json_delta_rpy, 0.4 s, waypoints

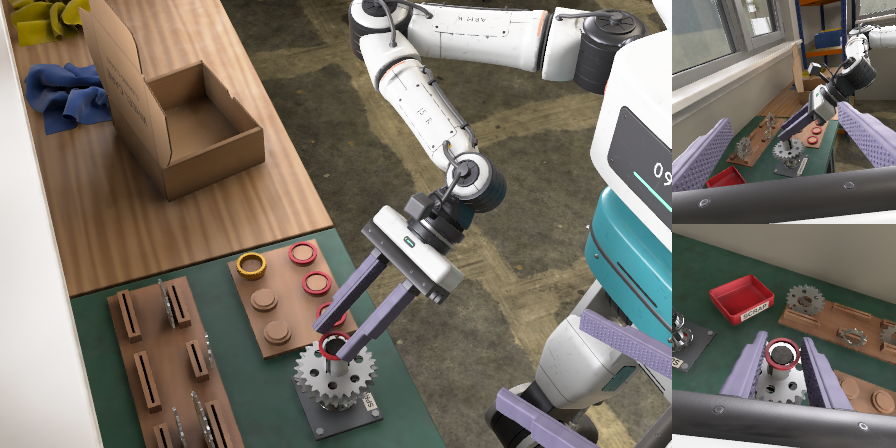R 518 -99 139, 80 15 -59, 18 -98 0, 41. L 398 145 329, 35 -93 -14, -94 -35 -4, 128. Camera 819 542 1099, -29 -62 -73, -91 42 0

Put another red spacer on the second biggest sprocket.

{"right": {"position": {"x": 0.0, "y": -0.3, "z": -31.3}, "rotation": {"roll": 0.1, "pitch": 0.1, "yaw": 0.1}, "grip": 0.29}, "left": {"position": {"x": 0.0, "y": -0.1, "z": 0.0}}}
